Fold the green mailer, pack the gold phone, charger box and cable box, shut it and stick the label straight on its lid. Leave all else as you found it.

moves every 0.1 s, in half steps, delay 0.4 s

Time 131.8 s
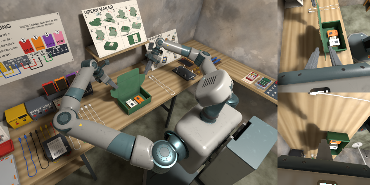C545 R513700501461585465562496421000e619659496 L460687451543585531562497421037e422646347

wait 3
L499498496
hold
R499498496
hold
hold
R501498497
hold
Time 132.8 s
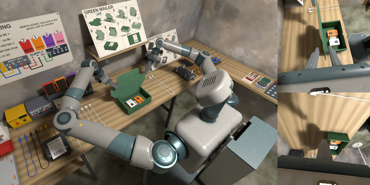C545 R513700501461585465562497421000e619659496 L459687451543585531562497421037e422646346

R494500489 L513518507
R482508470501498502500 L531556519500498500500
R476512464 L547584529
R483510472 L550594532
L539574525e509532529
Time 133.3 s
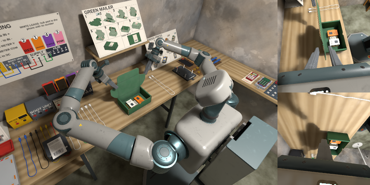C545 R513700500461585465562497421000e619659496 L459687451544585531562497421037e422646346

Re494502500 L525544513e506518519
Le503508510
L504502501
L501500497501500502496
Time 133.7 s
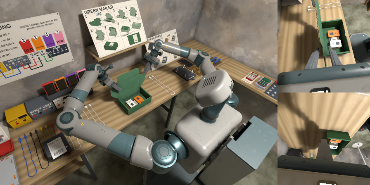C545 R510701496460585465562497422000e617660496 L465698455543585531562497422037e423652350

hold
L501498497500500500500
L501498497
L501498497500500500467
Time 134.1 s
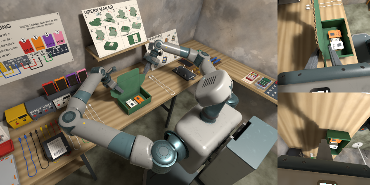C545 R510701496460585465562497422000e617660496 L468704457543585531562497422037e423654352

hold
hold
hold
R501498496
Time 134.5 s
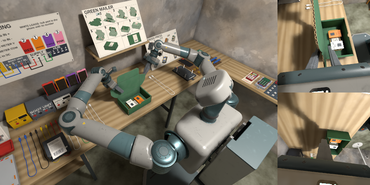C545 R510702496460585465562497422000e617660496 L468704457543585531562497422033e423654352

R507498487
R512498479
R512496473
R509496470500500500513
R499496465
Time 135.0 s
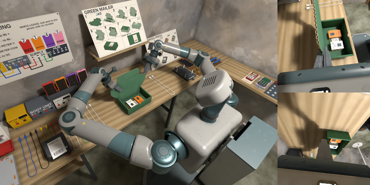C545 R510702496460585465562497422000e617660496 L468704457543585531562497422002e423654352

R491498459498500501516
R479498454
R472496450498500501511
R465496450
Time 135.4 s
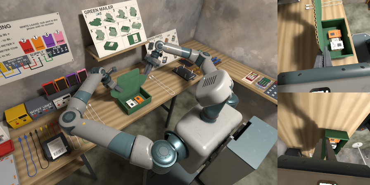C545 R511701492460585466562497422013e620660496 L468704456543585530561497421002e423654352

R463496449500500500509
R460498454
R461498462500500500495
R461498475
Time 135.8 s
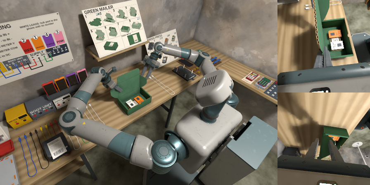C545 R508701485460585465562497422040e619661496 L468704456543585530561497421002e423654352

R462498487499500503483
R469498495
R477498501
R486498502
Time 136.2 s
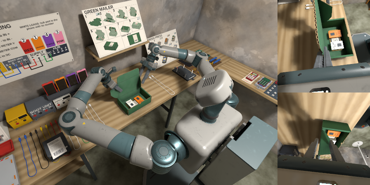C545 R502701479461585465562497422044e613660496 L468704456543585531562497421002e423654352

hold
hold
R500498500502502499473
hold
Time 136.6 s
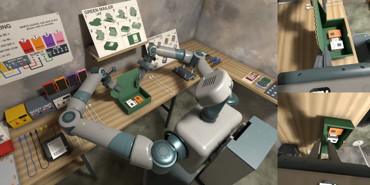C545 R497701478460585465563497422027e608661496 L468704457543585531562497422002e423654352

hold
hold
L501498497499500498518
hold
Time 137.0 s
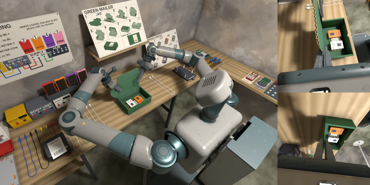C545 R497701478460585465562497422007e607661495 L468704457543585531562497422002e423654352

hold
hold
R502498499 L496498495
L472494477
L444492455
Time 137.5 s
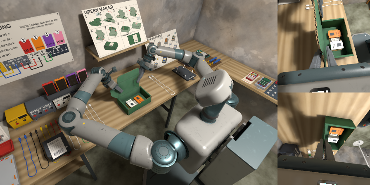C545 R497701478460585465562497422006e607660495 L468704457543585531562497422020e423654352

R502498499500500500500 L421488435
L411488425e479502427
L411488423e481498428
L412488434
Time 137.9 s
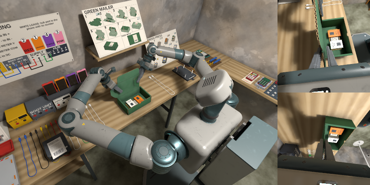C545 R497701478460585465562497422006e607660495 L466704455543585531562497422020e423654351

L419492469
L433496509498500501490
L472498536
L511500543499500503490
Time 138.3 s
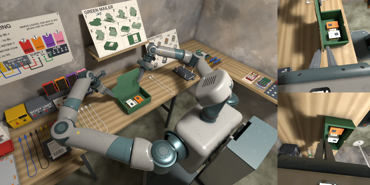C545 R497701479460585465562497422006e607660496 L452702444544584531562497422020e419655339

L537498532
L545498517
L542496499e501496504
R501498497 L535496485e498498492
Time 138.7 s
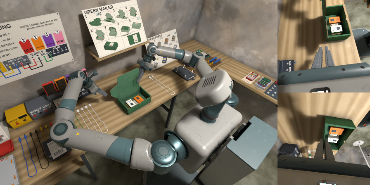C545 R497701479460585465562497422006e607660495 L442702444544585531562496421000e419655338

L529496480e496498482
L530498482502500499513e497502490
L537498490e500498500
L542496499499500498529
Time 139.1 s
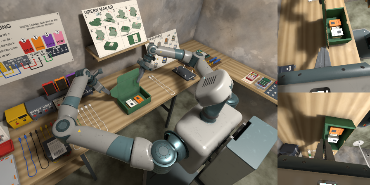C545 R497701479460585465562497422006e607660496 L448702447543585531562497422000e420655342

L549496510
L554496517499500498512
L555498522
L556498524502500499508
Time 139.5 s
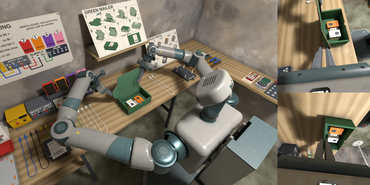C545 R497701478461585464563497423006e607660495 L453702445542585531562498422026e419654339

L553498527
L545498530500500500495
L534498533500500500500
L523498533500500500480
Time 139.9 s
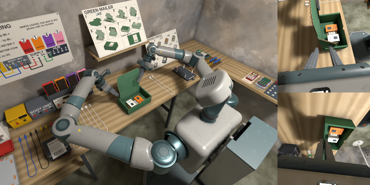C545 R497701478461585464563497422006e607661495 L461701447543585531562497422049e420653342

L511498528
L505498522
L500498513
hold
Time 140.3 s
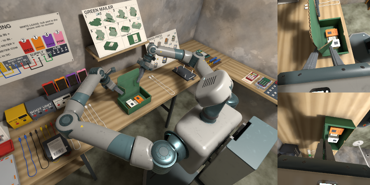C545 R497701479460585465562497422006e607661495 L468701452543585531562497422031e422653348

hold
L500498500500498500473
Le502498506
hold
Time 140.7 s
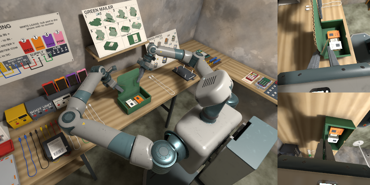C545 R497701479460585465562497422006e607661495 L468701456543585530562497421027e423653352

hold
hold
hold
R513498494
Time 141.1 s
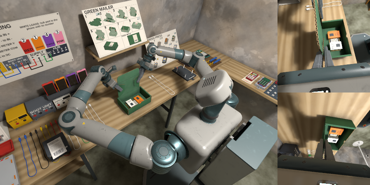C545 R497701479461585465563497423006e607661495 L468701456543585530562497421007e423653352

R525498492500504500510
R542498499500504500509
R552498513500502500521
R558498532
R554496546499500498525
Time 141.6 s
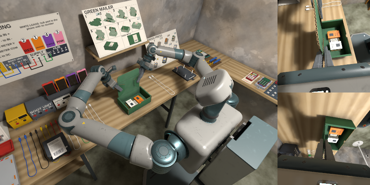C545 R497701478460585465563497422006e607660495 L468701456543585530561497421006e423653352

R532488555
R507474556500500500491
R479450553501500497500
R456430539506500494480
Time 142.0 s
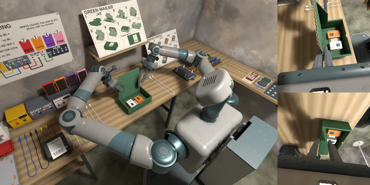C545 R504701480460585466562497421038e614661496 L468701456543585530562497421006e423653352

R444420514514500485500e402422489
R444420490524500476485e389404481
R447422471530500469500e382398470
R447426460533500466500
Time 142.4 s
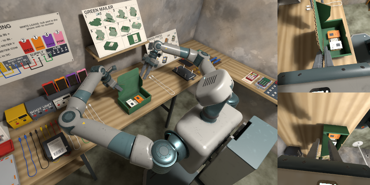C545 R507698489460585465562497421034e615659496 L468701456543585531562497422006e423653352

R445436452533500464500
R443448445533500464500
R441460439533500464500
R444468436530500468500
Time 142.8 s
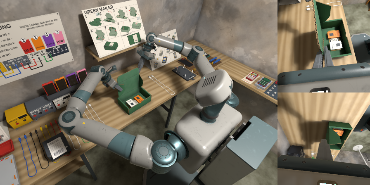C545 R498686490470592473562497421000e599646494 L468701456543585531562497422006e423653352

R465478444522500476500
R494488454
R513500467
R522508476502498499510
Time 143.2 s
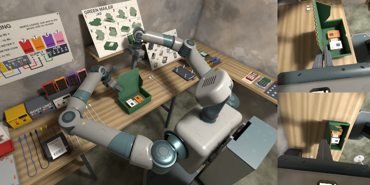C545 R488677482489599490562499421000e578631485 L468701456543585531562497422006e423653352

R519516479500500500509
R517526480500500500519
R515538481 L501498502499498498500
R514548483497500499519 L500498500
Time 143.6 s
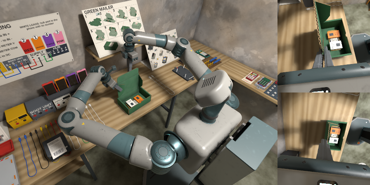C545 R484674474500600500561500421000e568626478 L468701456543585531562497422006e423653352

R512552486 L501498491
R512550486498500501508 L501498477499498498510
R510538491 L492498463499498498509e489496464
R506522494501500502505 L477498453499498498530e485500459
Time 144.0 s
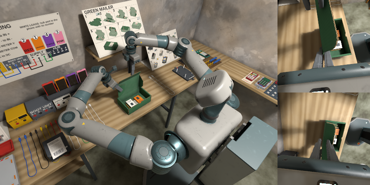C545 R487677471500600501562501421021e570627480 L468701456542585531561498421006e423653352

R504510499 L460496458e487502458
R504506499 L445498467500500500526e490506468
R508520493 L433514479e494512481
R514532485 L427528496498502501487
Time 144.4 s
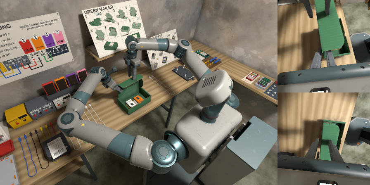C545 R488684469500600500562500421039e571631481 L468702453543585531562497421016e422653349

R526540471506500505500 L438544516496500499500
R537542457512500511494 L458558534493500498482
R544544446520500517500 L481568546491500499500
R547550443526500521500 L498570553492500501491
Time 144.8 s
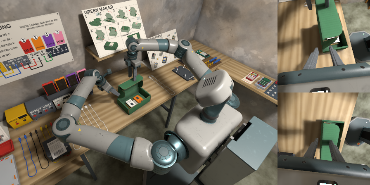C545 R489685468500600500562500421044e572631482 L460702447543585531562497422043e420653342

R545560444528500523500 L521564554492500501500
R539564450529498524500 L543554556496500501494e529524571
R527548466521498519500 L561544552e527516565
R515528481e505504503 L571536551
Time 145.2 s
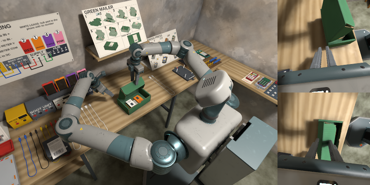C545 R493690464497600504561505421038e577633485 L451709450544585529562495421017e422658347

R506512492503500503500e501504502 L576532547
R501504497e498500501 L578528547
L580530546
L577528545
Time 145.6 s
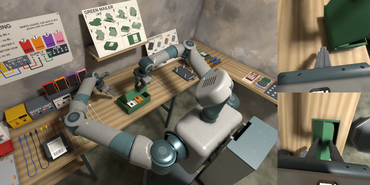C545 R500700454483596521560527425039e582634487 L456720460544586525561491421000e426662358

L556520532
hold
hold
hold
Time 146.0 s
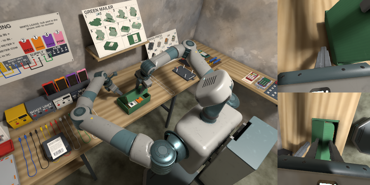C545 R500701454482596523559530425039e582634487 L468725468544586525561491422000e430664366

L501498497500500500500
hold
L502498493500496500500
L503498484500490500500
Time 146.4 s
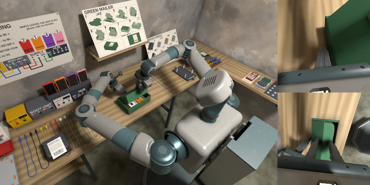C545 R500701453482596523559529425039e582634487 L475728472544586525562492422000e433665371

R500506500501498502500 L507500477500488500500
R501512502503492501500 L510500478
R503524501506490506500 L510498484
R506536498514492510500 L506498492
R511540494515496514500
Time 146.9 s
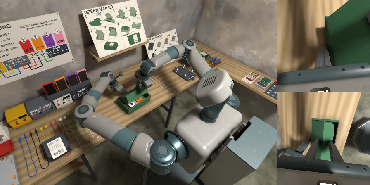C545 R500701453482596523559529425039e582634487 L476728471543586526564492423000e432665370

R510538493515498514500
R508534491511500509500
R506532494506500505500
R505532496497500497500
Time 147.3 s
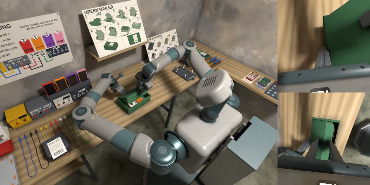C545 R501705453477594526562535429039e583636488 L476728469542586528566492425000e430665367

R502534499486500488500
R503532497474500479506
R510522491471502474500
R515512483469502474508
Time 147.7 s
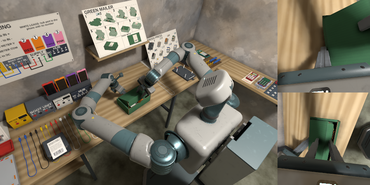C545 R502709452472591532560542432039e582638488 L477728469542586528566492425000e430665367

R521504479469502474500
R520504477468500472500
R515508483466500471500e487520498
R509514489468500472504
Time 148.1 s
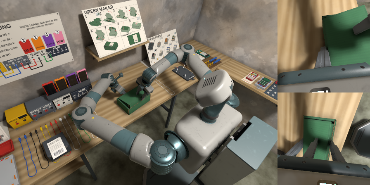C545 R503714451483596520564527428052e582642489 L476728469543586528566491425000e430665367

R505516494472500477500
R503518497481500485500
R501516497
R501512497
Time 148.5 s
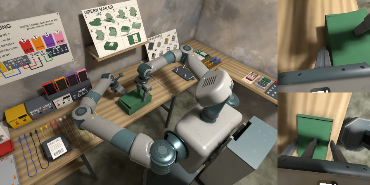C545 R506715448498600503566503425057e581644489 L477728469543586527566491425000e430665367

hold
hold
hold
R501480497 L494484508
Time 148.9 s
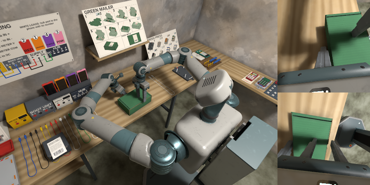C545 R506718448507599492565490425056e579648488 L477728469543586527566491425000e430665367

R501456497 L485466513
R502430499 L475432506
R504420505 L469408487501500502500
R515436533503500503500e503476497 L467408450505498509500e471444448
R527460567506500505500e548480514 L468422414510496518500
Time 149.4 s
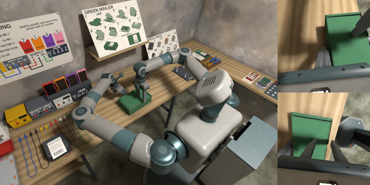C545 R506718447507599492565490425056e579648488 L477728469543586527566491425000e430665367

R538480593508500506500 L469440390512494524500
R544488606509500508496 L470446379513494527510
R545490608509500508500 L470448377513496527507
R543490610511500507500 L466452374513496527500
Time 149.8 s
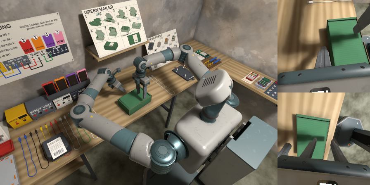C545 R506707449506600492566490425056e580642488 L472716468541587528566493425000e429659365

R543490610511500509500 L460462374515496527500
R541492604511500507495 L451472373515494529500e481484361
R532494574508500506500 L442486376513494529506e486494357
R517496541 L436496378513494529500e494504355
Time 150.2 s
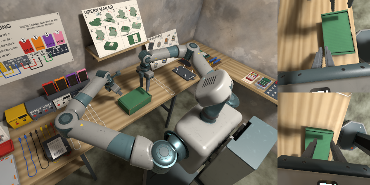C545 R513704465502600497566496425052e592641492 L466707450527589536569508428010e421650345

L432502379513496529500e503510350
L430506378513494527506
R502498499 L430504379513494527500
L430504379513494529500
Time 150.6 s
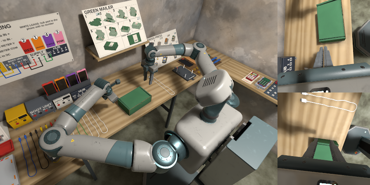C545 R519703481498600502566502425047e604641494 L459701430512589545568526432006e417646321

L431504381513494529500
L429506382513494529506
L422504386515494529500
L413504391515494527500
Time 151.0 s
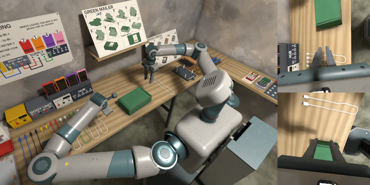C545 R519703483498600503566503425047e605642494 L447702410496585552565542437016e418649296

L411504392513494527500
L413504391513494527505
L422504386513494527500
L431504381513494529500e620524370
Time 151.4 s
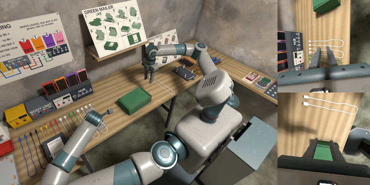C545 R519703483498600503566504425047e605642494 L435703391481579559559557443022e427655269

L441504374515494529500e631524379
L449504371516494531506e642528386
L453504370516494531500
L451504373516494531500
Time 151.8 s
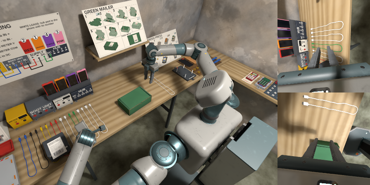C545 R519703483498600503566503425047e605642494 L420704373468570564551570450027e442659245

L444506375516494531500
L442504382515494529506e608504449
L456502415511494522500
L476500451
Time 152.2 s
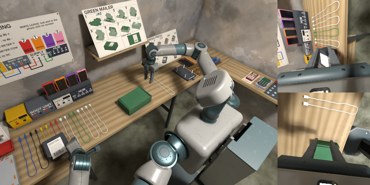C545 R519703483498600503566503425047e605641494 L410705353455558568540581458033e464663225

hold
hold
hold
hold
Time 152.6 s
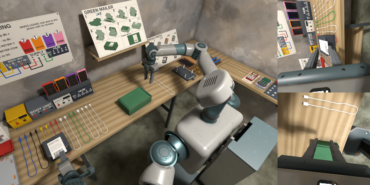C545 R520703483498600503566503425047e605642494 L401706334445544571528590466039e483663215

hold
hold
L503496501
R504498501 L503496503
hold
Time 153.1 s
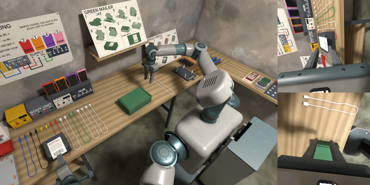C545 R519703483498600503566504425047e605642494 L400706332443542571526591467039e485664214

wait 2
L479522521500502500500
L459544542
L447550557
L449540556
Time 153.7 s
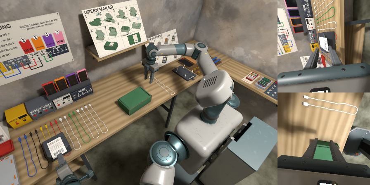C545 R520703483498600503566504425047e605642494 L400706332443542571526591467039e485664215

L465522542498500501500
L480510529e462522525
hold
hold
